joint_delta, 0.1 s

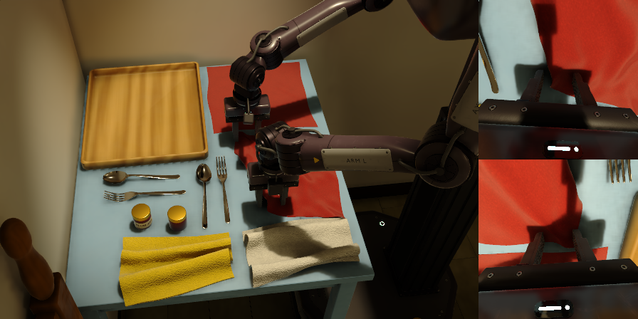R joints 2 9 -17 71 -25 -68 -49, 409 -162 16, 0 0 -100, 100 0 0, 45. L joints 8 9 -38 69 -31 -66 -23, 380 58 16, 0 0 -100, -100 0 0, 45. Torso joints 944. Base. Camera 549 809 1039, -8 -65 -75, -99 12 0

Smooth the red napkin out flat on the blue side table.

R496498508515492487502500 L496500509514490488503500 B500500500
